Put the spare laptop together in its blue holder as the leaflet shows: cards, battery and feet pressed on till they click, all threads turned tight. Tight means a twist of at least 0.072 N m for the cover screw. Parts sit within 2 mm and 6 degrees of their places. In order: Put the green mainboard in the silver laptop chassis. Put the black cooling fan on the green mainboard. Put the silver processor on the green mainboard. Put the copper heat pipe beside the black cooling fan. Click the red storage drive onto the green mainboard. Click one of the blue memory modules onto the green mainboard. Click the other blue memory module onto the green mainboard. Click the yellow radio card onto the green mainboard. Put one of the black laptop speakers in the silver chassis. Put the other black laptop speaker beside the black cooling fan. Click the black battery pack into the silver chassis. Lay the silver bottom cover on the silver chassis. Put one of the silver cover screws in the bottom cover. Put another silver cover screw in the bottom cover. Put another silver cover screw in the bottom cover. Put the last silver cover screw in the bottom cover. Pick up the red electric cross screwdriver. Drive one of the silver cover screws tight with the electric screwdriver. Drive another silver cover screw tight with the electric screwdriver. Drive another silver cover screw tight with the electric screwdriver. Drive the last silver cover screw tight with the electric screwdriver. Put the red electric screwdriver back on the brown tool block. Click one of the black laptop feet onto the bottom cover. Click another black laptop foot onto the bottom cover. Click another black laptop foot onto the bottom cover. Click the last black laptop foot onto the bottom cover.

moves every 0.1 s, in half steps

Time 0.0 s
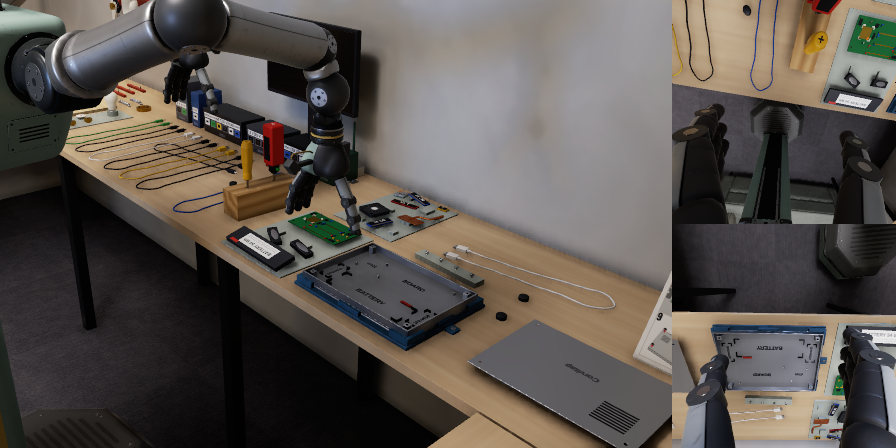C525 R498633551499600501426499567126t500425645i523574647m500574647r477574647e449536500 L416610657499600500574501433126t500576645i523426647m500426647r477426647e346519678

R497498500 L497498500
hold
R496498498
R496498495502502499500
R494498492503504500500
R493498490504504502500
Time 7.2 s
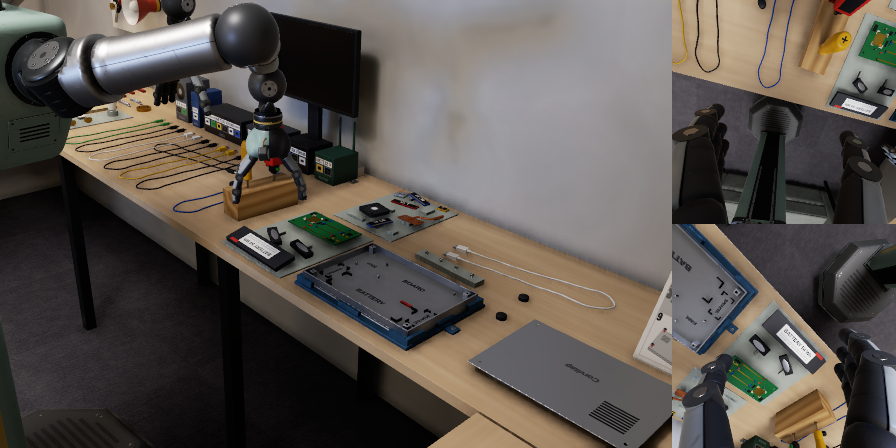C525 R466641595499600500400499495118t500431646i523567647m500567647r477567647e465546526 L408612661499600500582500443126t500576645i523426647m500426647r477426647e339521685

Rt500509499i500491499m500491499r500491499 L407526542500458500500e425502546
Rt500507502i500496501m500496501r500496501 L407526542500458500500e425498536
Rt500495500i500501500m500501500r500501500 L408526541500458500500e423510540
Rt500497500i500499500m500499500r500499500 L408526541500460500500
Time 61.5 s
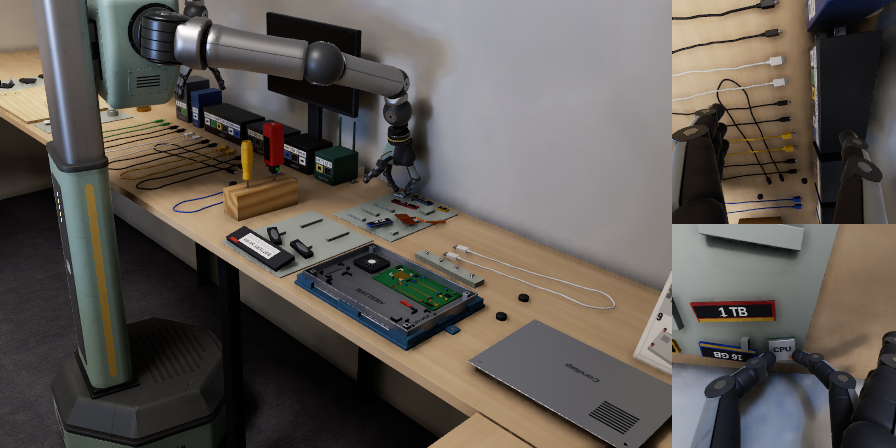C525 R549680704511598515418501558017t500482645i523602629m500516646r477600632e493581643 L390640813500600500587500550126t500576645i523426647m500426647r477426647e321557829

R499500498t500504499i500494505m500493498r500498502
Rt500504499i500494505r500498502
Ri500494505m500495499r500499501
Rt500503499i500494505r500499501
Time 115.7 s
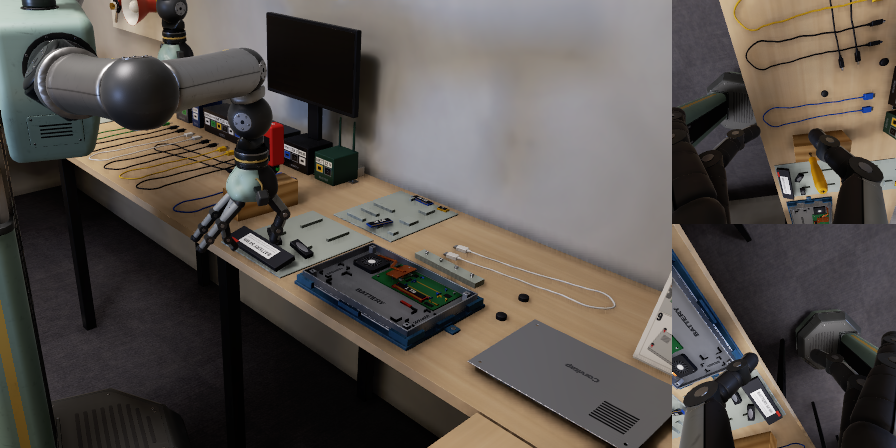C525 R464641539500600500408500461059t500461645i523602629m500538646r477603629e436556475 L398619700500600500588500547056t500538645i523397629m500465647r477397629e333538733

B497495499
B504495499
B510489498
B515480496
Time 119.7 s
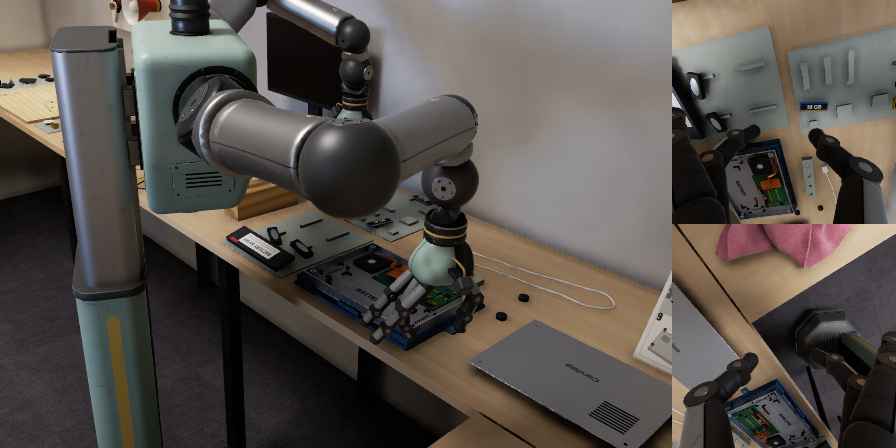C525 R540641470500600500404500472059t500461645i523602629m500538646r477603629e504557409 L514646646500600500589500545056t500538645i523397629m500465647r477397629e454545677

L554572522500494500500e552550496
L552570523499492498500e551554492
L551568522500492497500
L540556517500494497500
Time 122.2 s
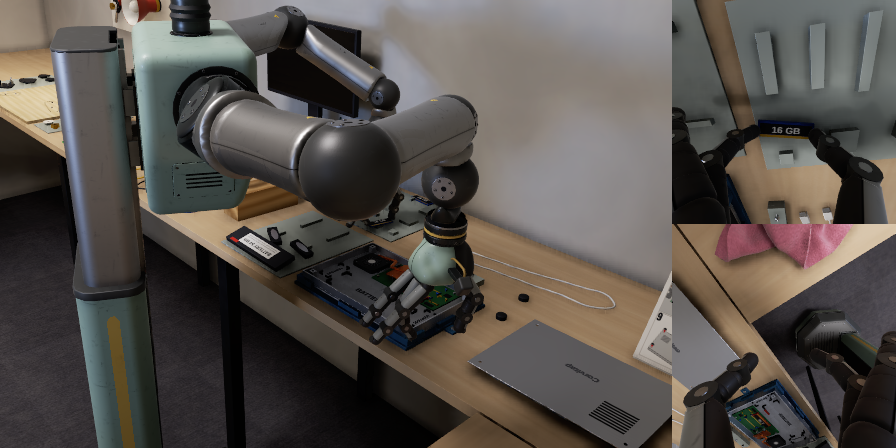C525 R540641470500600500404500472059t500461645i523602629m500538646r477603629e504557409 L530679650500600499586500551056t500538645i523397629m500465647r477397629e471567674

Lt500499500
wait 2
Lt500497500m500504500
Lt500495500m500505500
hold
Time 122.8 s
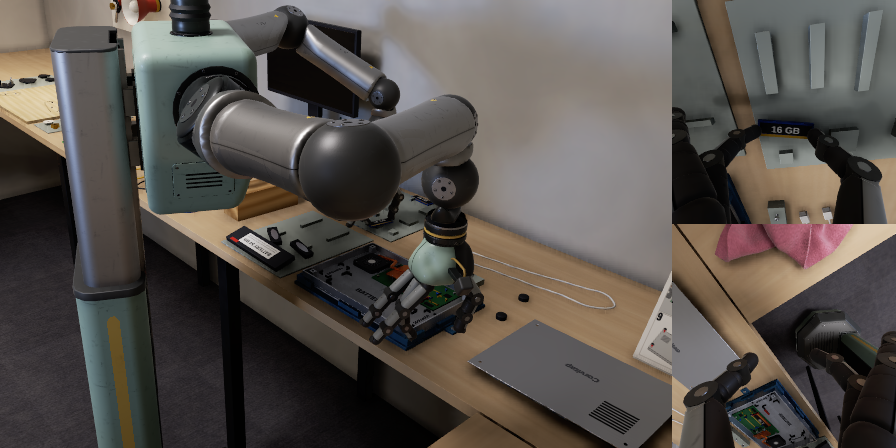C525 R540641470500600500404500472059t500461645i523602629m500538646r477603629e504557409 L530679650500600499586500552052t500536645i523397629m500467647r477397629e471567674

Lt500495500m500505500
Lt500495500m500500499
Lt500495500
Lt500495500
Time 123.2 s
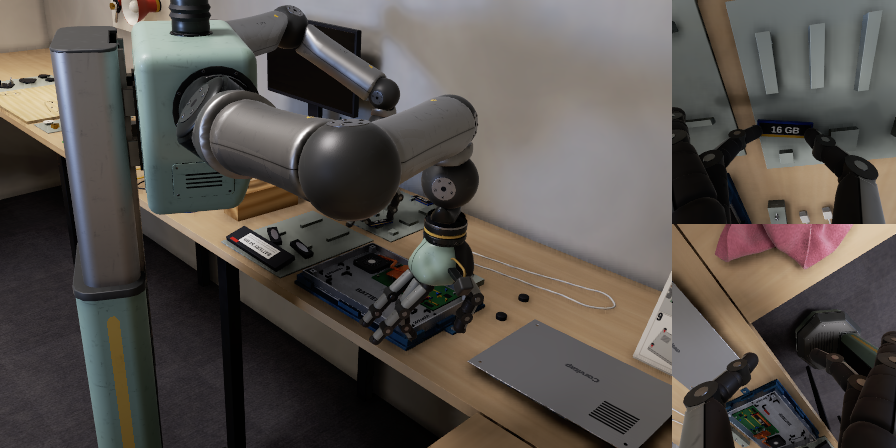C525 R540641470500600500404500472059t500461645i523602629m500538646r477603629e504557409 L530679650500600499586500552048t500533645i523397629m500467646r477397629e471567674

Lt500495500
Lt500495500m500499501
Lt500495500
Lt500495500
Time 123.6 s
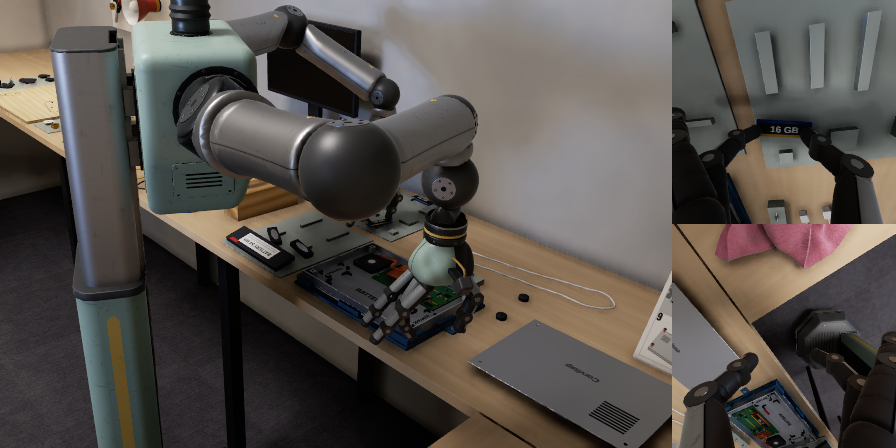C525 R540641470500600500404500472059t500461645i523602629m500538646r477603629e504557409 L530679650500600499586500552044t500528645i523397629m500466647r477397629e471567674

Lt500495500
Lt500498499i500501501m500505499r500501501
Lt500496499i500505504m500508499r500505504
Li500506505r500506505
Li500506505r500506505
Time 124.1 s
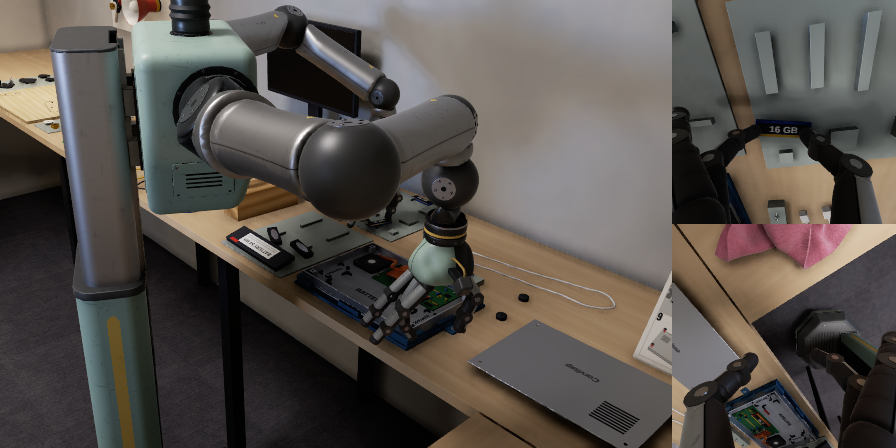C525 R540641470500600500404500472059t500461645i523602629m500538646r477603629e504557409 L530679650500600499586500552044t500527645i523401632m500466647r477401632e471567674

Li500506505r500506505
Li500506505r500506505
L497500500i500507505r500507505
L497498500
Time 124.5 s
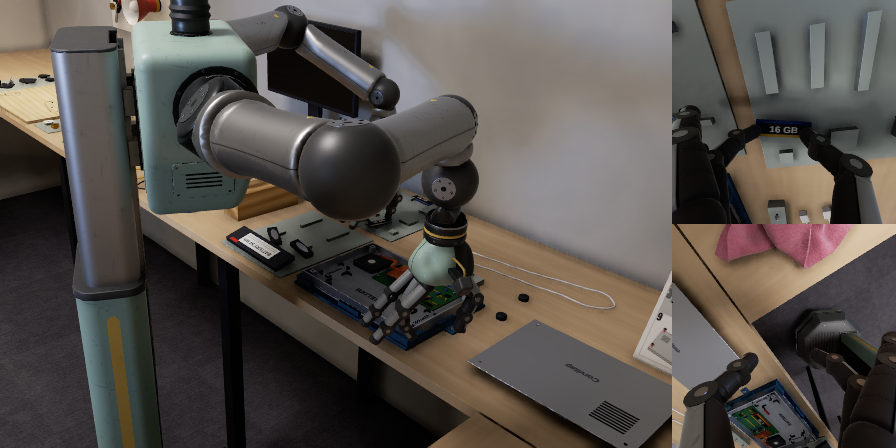C525 R540641470500600500404500472059t500461645i523602629m500538646r477603629e504557409 L530679650500600499586500552044t500527645i523407637m500466647r477407637e471567674

L497496500
L500494500i500502501r500502501
L500492500i500503501r500503501
L497488500
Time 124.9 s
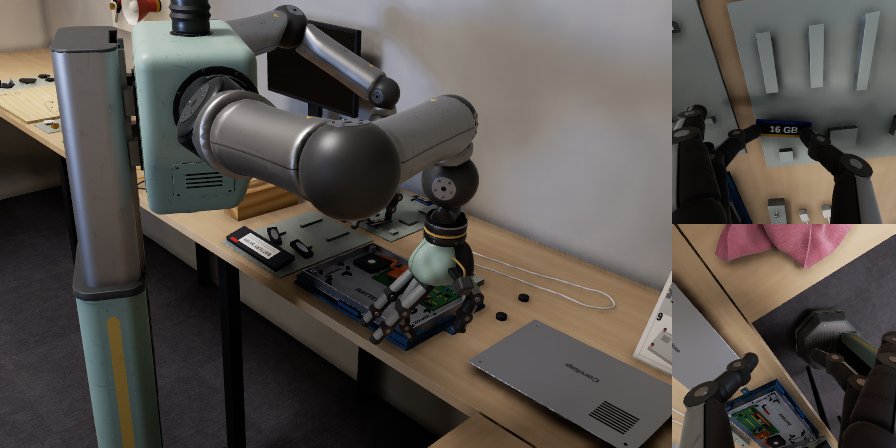C525 R540641470500600500404500472059t500461645i523602629m500538646r477603629e504557409 L530678650500600499586500552044t500528645i523412640m500466647r477412640e471566674

L497484500
L497482500
L497480500
L498480501
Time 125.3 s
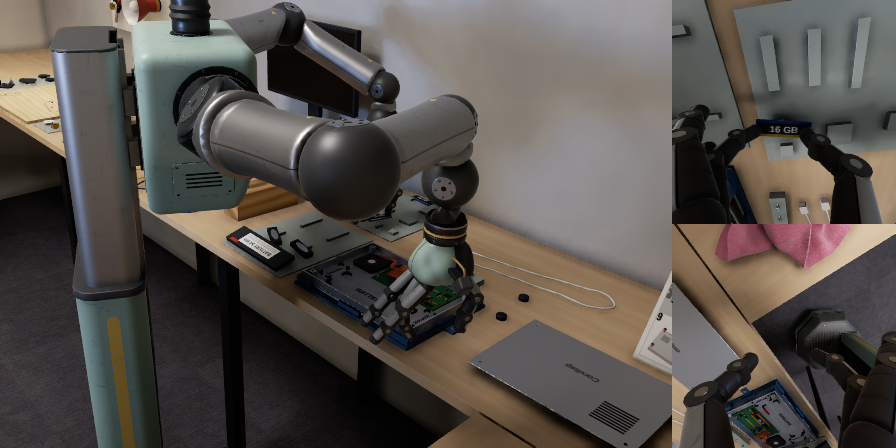C525 R540641470500600500404500472059t500461645i523602629m500538646r477603629e504557409 L530674649500600499586500552044t500528645i523413640m500466647r477413640e470565674

L500484500
hold
hold
hold
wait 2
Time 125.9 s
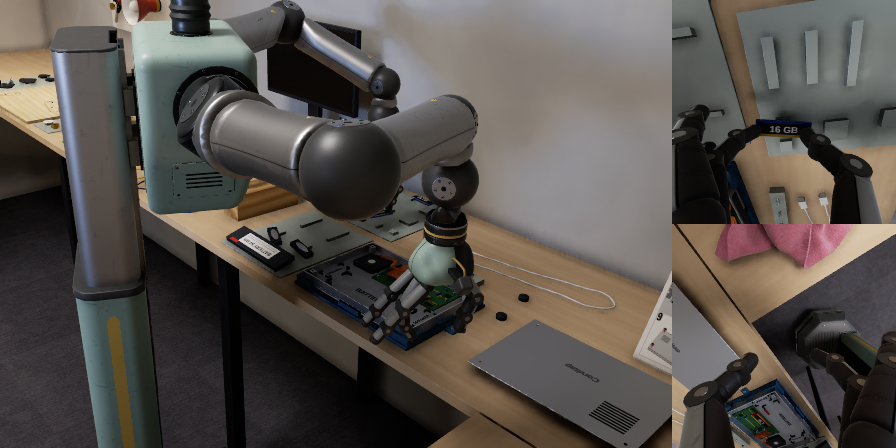C525 R540641470500600500404500472059t500461645i523602629m500538646r477603629e504557409 L530672649500600499586500552044t500528645i523413640m500466647r477413640e470564674

L497484500
L498470494500502500500
L509468466500516500500
L517472432500534500500
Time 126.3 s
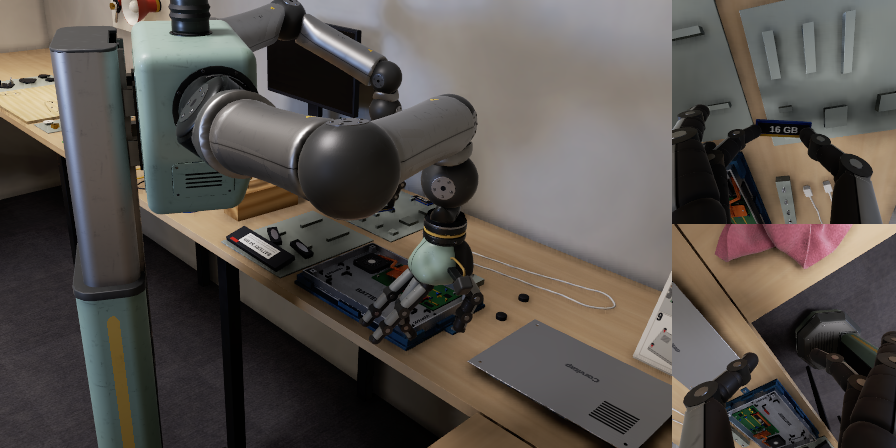C525 R540641470500600500404500472059t500461645i523602629m500538646r477603629e504557409 L531668647500600499588500547044t500528645i523413640m500466647r477413640e470562674

L523478410502546499500
L526488401502550499500e563486458
L526496401502548499500e567486450
L526498401500550500500
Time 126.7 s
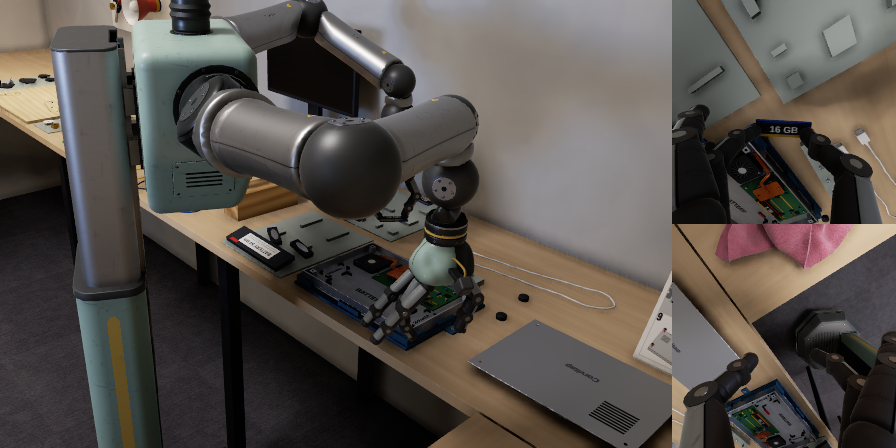C525 R540641470500600500404500472059t500461645i523602629m500538646r477603629e504557409 L537665626501600500599499514044t500528645i523413640m500466647r477413640e483559665

L524498402499550498500
L526498404500548497500
L524498402500550497500
L526498401499550498500
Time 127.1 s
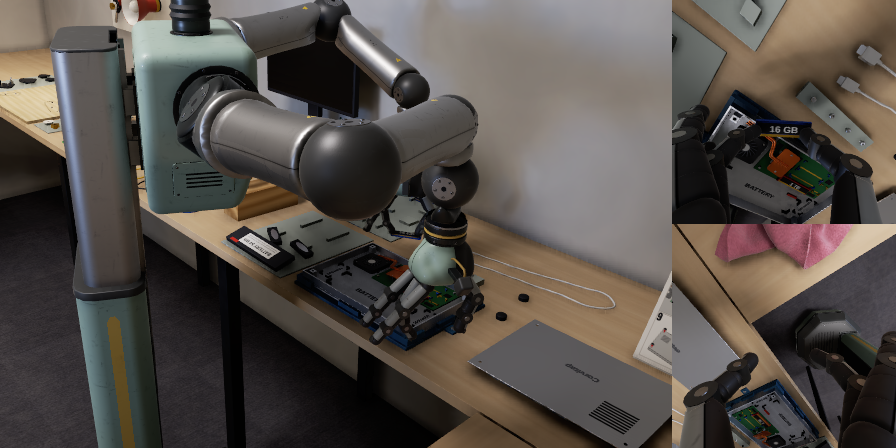C525 R540641470500600500404500472059t500461645i523602629m500538646r477603629e504557409 L543665602501600499596499471044t500528645i523413640m500466647r477413640e496558652

L526500404499550498500e554496422
L524502405500550497500e551494417
L524506402500550497500
L525512409500546497500
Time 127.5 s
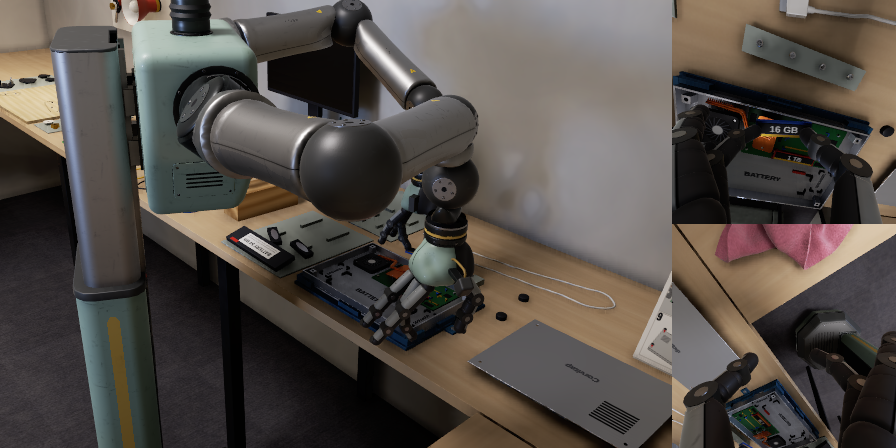C525 R540641469500600500404500472059t500461645i523602629m500538646r477603629e504557409 L549666580502600499578498438044t500528645i523413640m500466647r477413640e507557635

L518514427499540498500
L512510446499530498500
L505504474499514498500
hold
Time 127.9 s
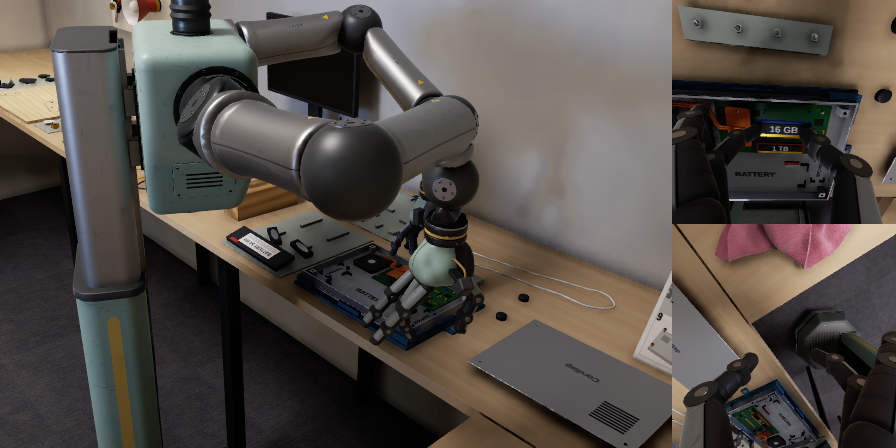C525 R540641469500600500404500472059t500461645i523602629m500538646r477603629e504557409 L552668570502600498566497425044t500528645i523413640m500466647r477413640e512559624

hold
hold
hold
hold
